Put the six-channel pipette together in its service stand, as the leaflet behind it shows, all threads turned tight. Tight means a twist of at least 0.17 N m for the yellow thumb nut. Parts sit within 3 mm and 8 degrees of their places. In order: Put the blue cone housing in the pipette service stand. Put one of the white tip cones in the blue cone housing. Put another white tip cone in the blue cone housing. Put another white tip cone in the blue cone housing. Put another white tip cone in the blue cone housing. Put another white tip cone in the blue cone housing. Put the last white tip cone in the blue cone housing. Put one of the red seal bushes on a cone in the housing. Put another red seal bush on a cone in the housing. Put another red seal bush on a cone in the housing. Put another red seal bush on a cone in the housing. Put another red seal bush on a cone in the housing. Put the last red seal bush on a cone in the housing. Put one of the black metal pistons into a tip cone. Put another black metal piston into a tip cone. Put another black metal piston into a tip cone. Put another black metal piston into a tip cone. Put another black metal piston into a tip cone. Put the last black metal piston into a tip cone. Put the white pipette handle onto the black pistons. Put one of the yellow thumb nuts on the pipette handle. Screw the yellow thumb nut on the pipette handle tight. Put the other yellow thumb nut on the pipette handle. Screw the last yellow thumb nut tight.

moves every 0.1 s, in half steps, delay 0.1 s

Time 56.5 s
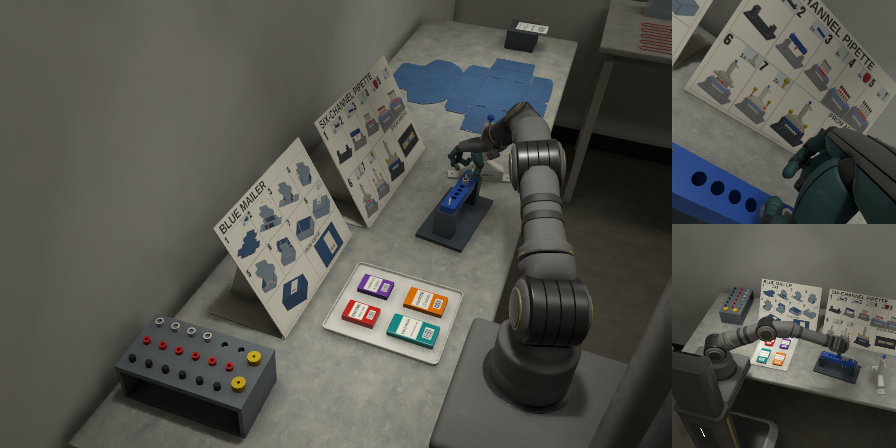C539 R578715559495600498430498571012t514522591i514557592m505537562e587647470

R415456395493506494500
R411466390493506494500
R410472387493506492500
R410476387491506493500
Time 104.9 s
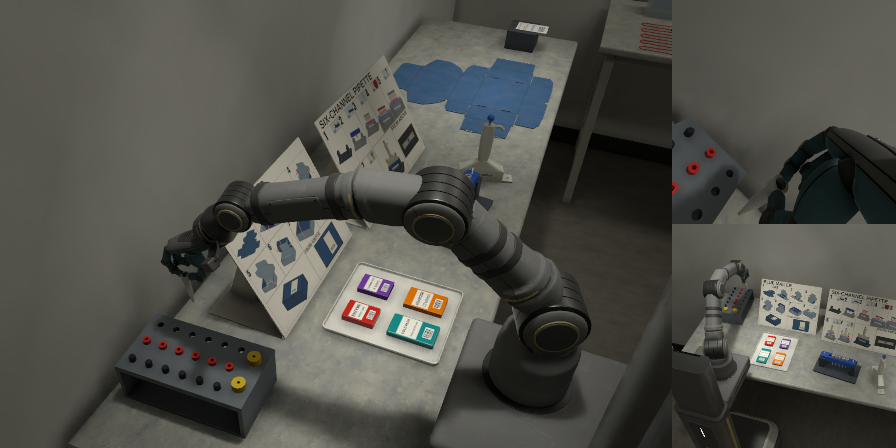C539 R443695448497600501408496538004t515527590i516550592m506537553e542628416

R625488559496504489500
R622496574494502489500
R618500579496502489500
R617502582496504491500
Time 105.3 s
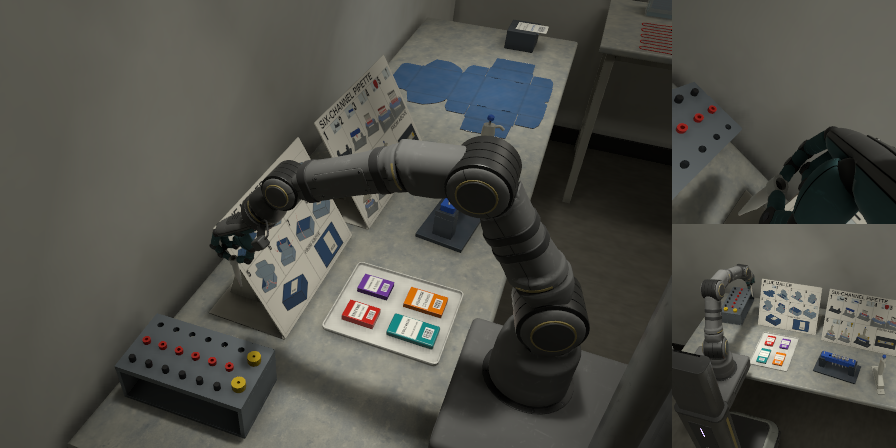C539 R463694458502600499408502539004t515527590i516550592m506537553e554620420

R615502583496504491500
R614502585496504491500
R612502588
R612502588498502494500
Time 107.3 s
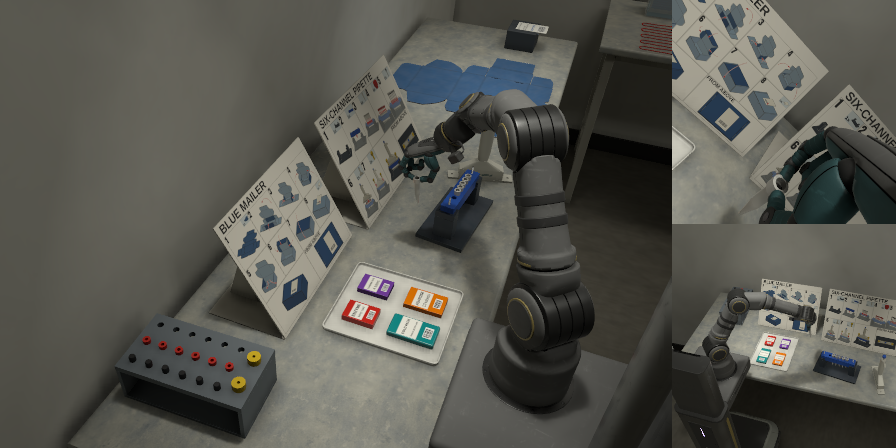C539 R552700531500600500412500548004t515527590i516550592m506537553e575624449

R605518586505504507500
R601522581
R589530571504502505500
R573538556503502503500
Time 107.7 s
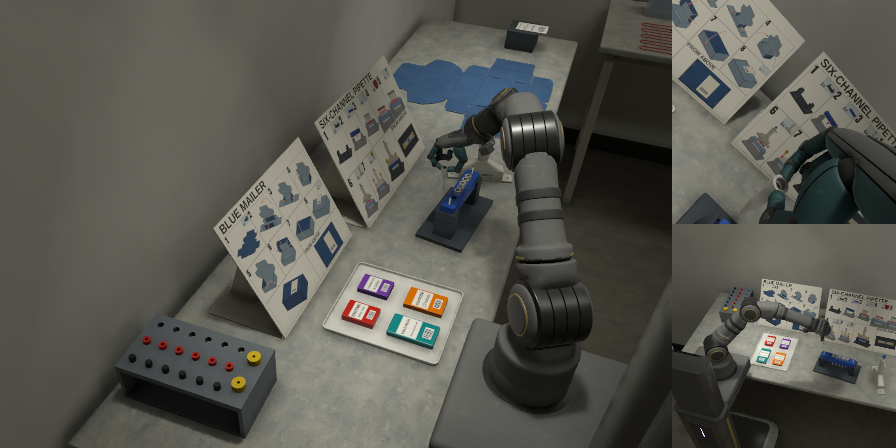C539 R569703545497600501413496549004t515527590i516550592m506537553e581634461

R548536537
R527524520
R510510509t502507497m500501499
hold
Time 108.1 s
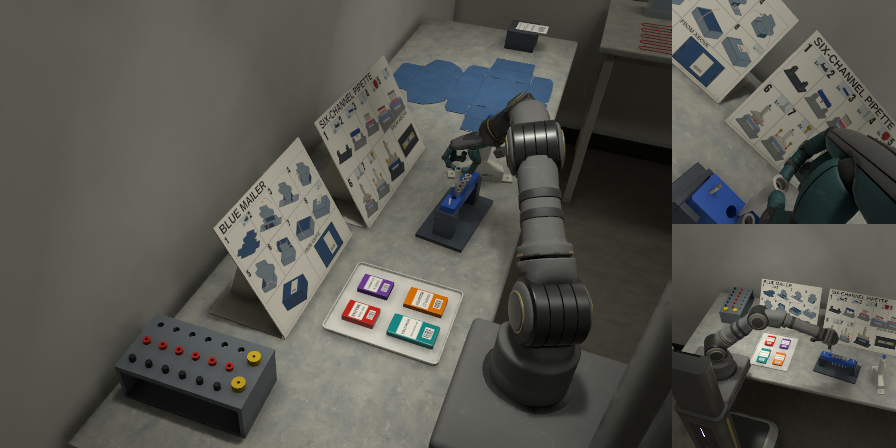C539 R575708550496600502413495550004t515527590i516550592m506537553e584640466

hold
hold
hold
hold
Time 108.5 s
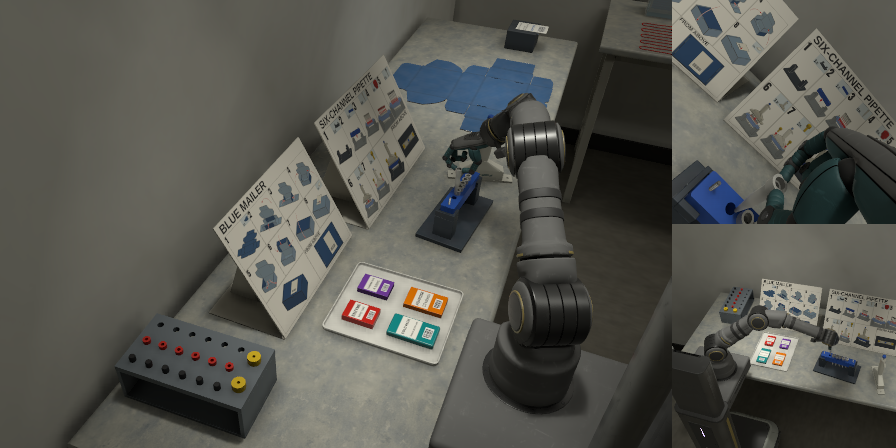C539 R575708550496600502413495550005t516527590i516549592m506538552e584640466

R497500499
R497500497
hold
hold
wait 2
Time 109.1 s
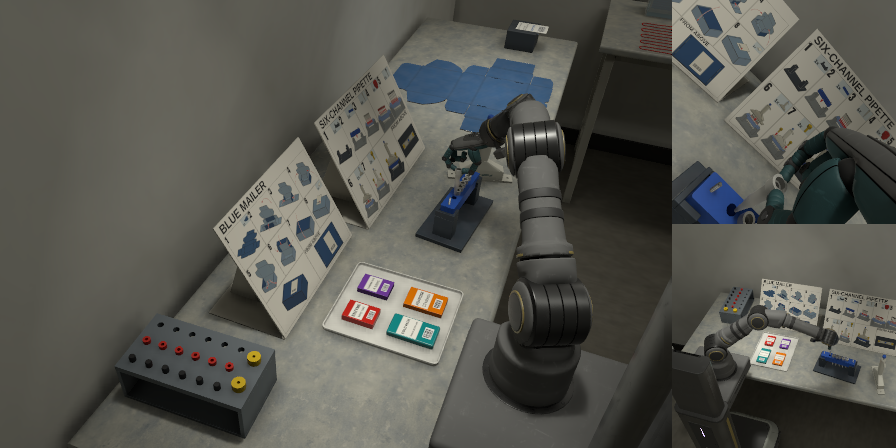C539 R575708550496600502413495550005t516527590i516549592m506538552e584640465

R499510503495500504500
R500522504490500508500
R500540504
R499552503
R500560500
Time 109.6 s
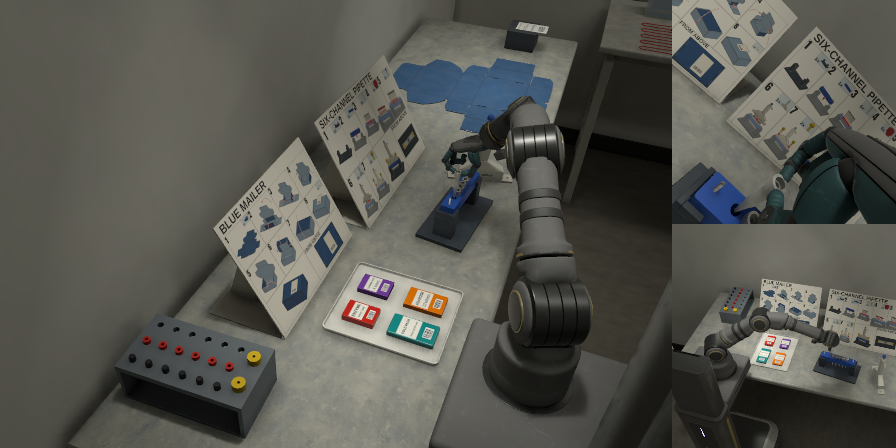C539 R575712550493600498414495550005t516527590i516549592m506538552e585644468

R500562500
R500556500
R498548501
R497536499
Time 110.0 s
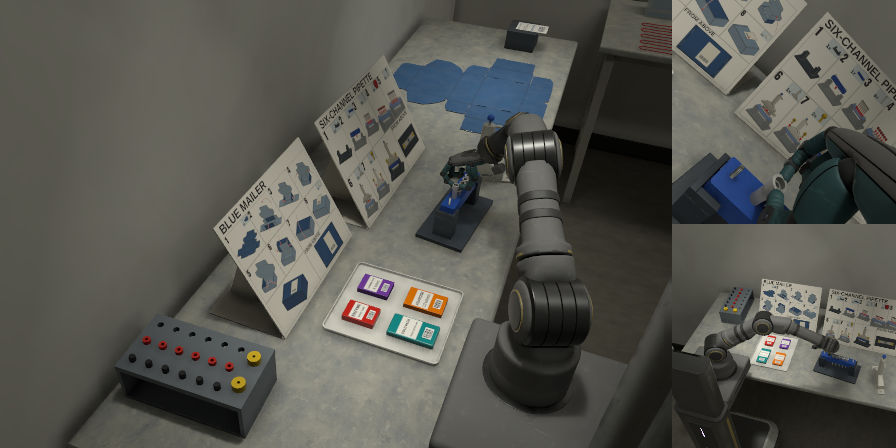C539 R575722550492600498414494550005t516527590i516549592m506538552e586648470

R497526499t500505498i500495498
Rt500502499i500498499
R500508500t500499500i500501500
Rt500498500i500502500
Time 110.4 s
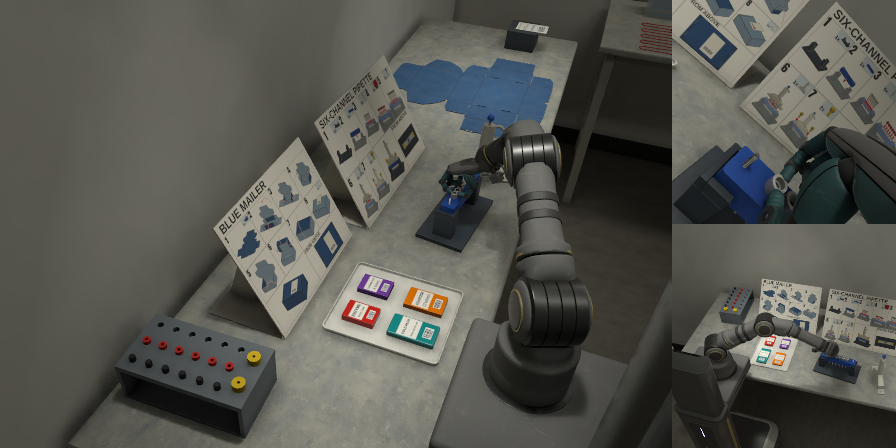C539 R575726550492600498414494550005t516526590i516550592m506538552e586649471

Rt500498500i500502500
Rt500497500i500502500
Rt500496500i500506500m500500502
Rt499498500i499505499m500499505
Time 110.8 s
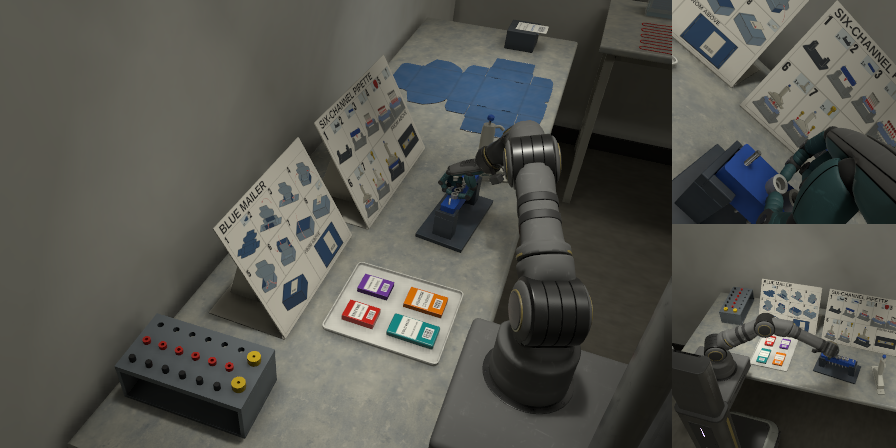C539 R575727550492600498414494550009t516523590i516552592m506538552e586650471

hold
R497490499i499501500m500500505
R497476499500498500500t499500500m500500505
R487462488500494500500
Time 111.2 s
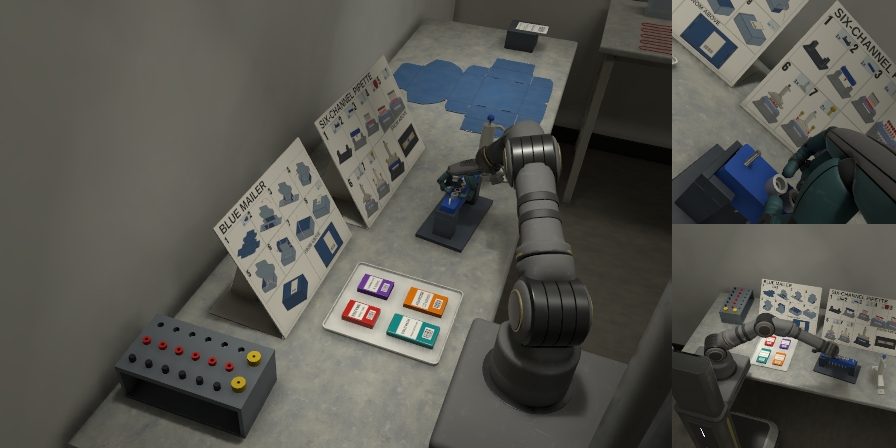C539 R575726550492600498414494550013t515522590i515557592m506537558e586649471

R469456469500486500500m500500503
R446460443499480498500
R425472421499472498500
R411484407499468498500
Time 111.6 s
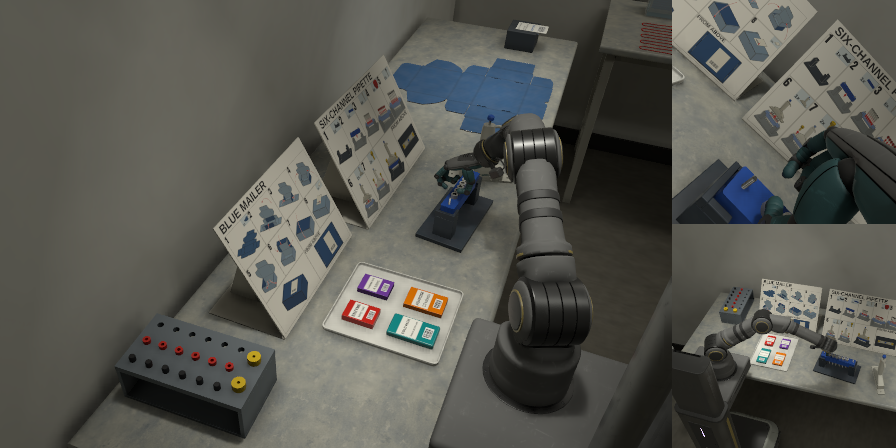C539 R570720545493600498410495543013t514522590i514557592m506537562e583641466

R402492400499466498500e461442453
R401498396499464498500e461448453
R400502395499464498500
R401502396499464498500
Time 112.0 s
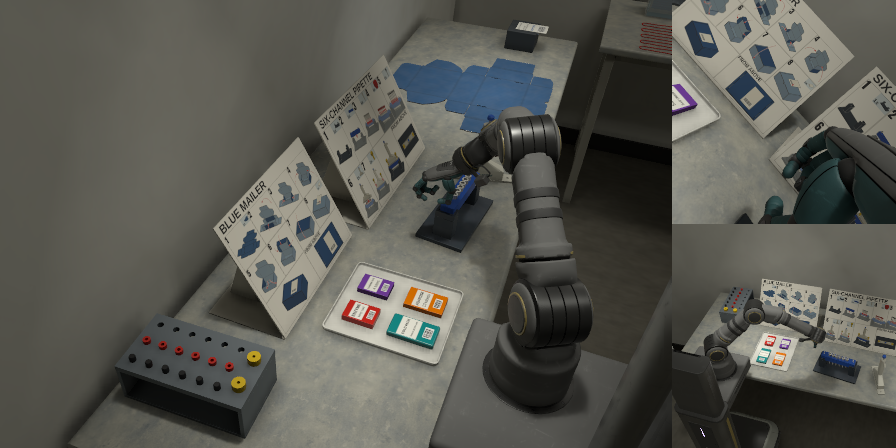C539 R555718529495600497403496526013t514522590i514557592m506537562e577632459

R401502396500464500500
R401502396500466500500
R400504395500466500500
R400504395501466497500
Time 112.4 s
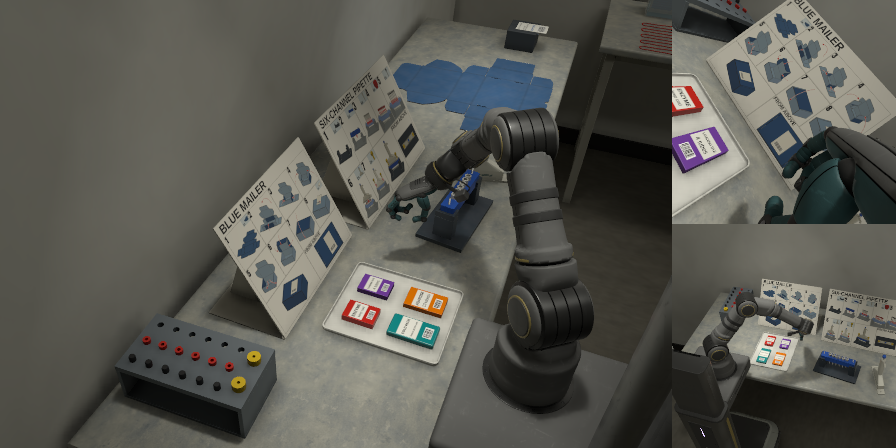C539 R539719512496600496400496506013t514522590i514557592m506537562e573626451

R403504396501464497500
R403502396501464497500
R403502396500464500500
R401502396500466500500
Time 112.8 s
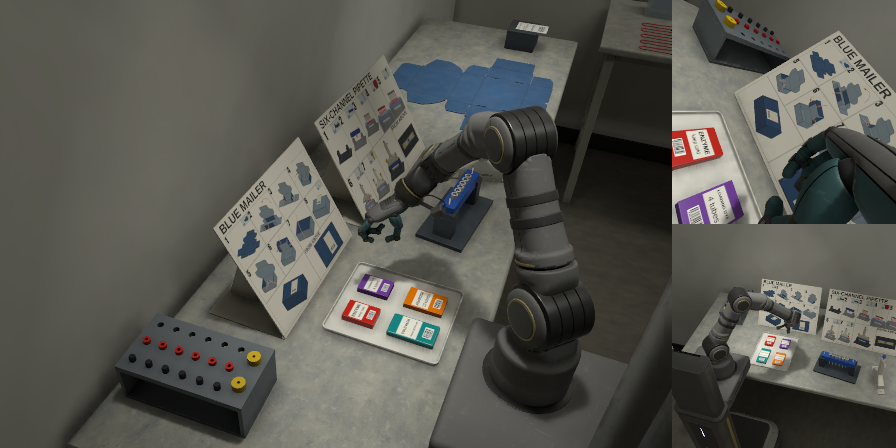C539 R523720494498600497401497486013t514522590i514557592m506537562e569623445

R401502396500466500500
R401502396502466499500
R403502396502464499500
R403502396502464499500
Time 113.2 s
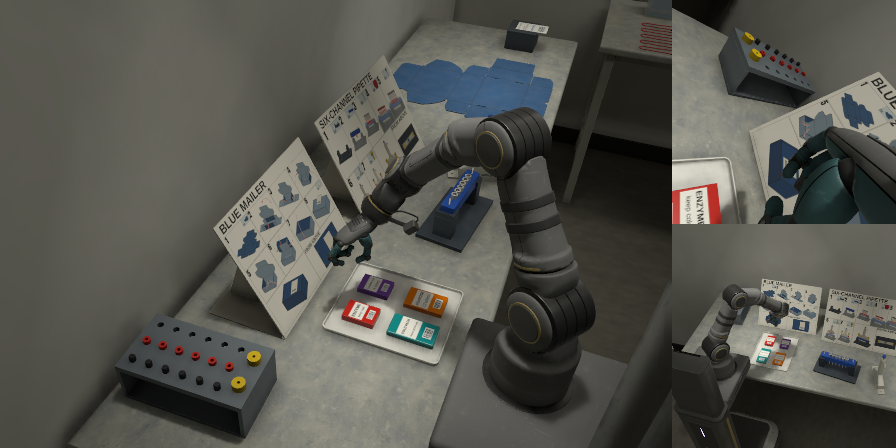C539 R507720477499600497405498467013t514522590i514557592m506537562e565623441

R403504398500464500500
R403504396500466500500
R401504396500466500500
R401502396502466499500
